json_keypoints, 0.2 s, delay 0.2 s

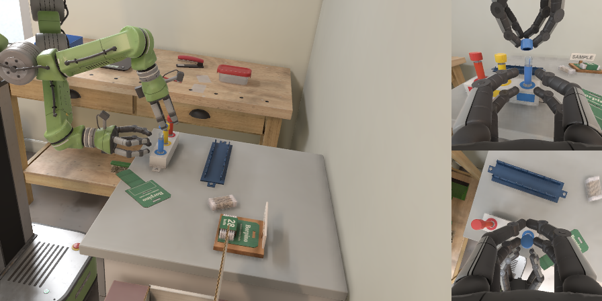R 586 -60 145, 36 14 -92, 37 -93 1, 0, tips 19 -7 146, 18 6 145, -18 18 146, -18 -18 146. L 521 -77 70, 98 18 0, 18 -98 0, 25, tips 18 20 146, 18 -21 147, -18 -21 146, -18 21 147. Base. Camera 857 -1101 679, -8 86 -50, 98 15 11
{"right": {"points": [542.9, -76.4, 255.4, 582.7, -50.5, 144.7, 590.1, -69.1, 144.8], "thumb": [18.6, -7.1, 145.9], "index": [18.4, 6.3, 145.4], "middle": [-18.4, 17.9, 146.5], "ring": [-18.4, -17.6, 146.4]}, "left": {"points": [402.9, -98.9, 70.0, 525.0, -99.3, 70.0, 516.7, -54.7, 70.0], "thumb": [18.3, 20.4, 146.5], "index": [18.4, -21.0, 146.5], "middle": [-18.4, -21.2, 146.5], "ring": [-18.4, 20.6, 146.6]}, "base": [0.0, 0.0, 0.000]}

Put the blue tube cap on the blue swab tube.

{"right": {"points": [553.1, -72.5, 253.3, 582.7, -50.7, 138.6, 589.9, -69.3, 138.7], "thumb": [18.6, -5.4, 145.3], "index": [18.4, 3.8, 144.4], "middle": [-18.4, 11.6, 144.5], "ring": [-18.4, -11.5, 144.5]}, "left": {"points": [404.8, -98.7, 69.3, 526.9, -99.0, 69.3, 518.6, -54.7, 69.3], "thumb": [18.3, 19.8, 145.8], "index": [18.4, -21.1, 146.5], "middle": [-18.4, -21.3, 146.4], "ring": [-18.4, 20.2, 146.0]}, "base": [0.0, -0.1, 0.000]}
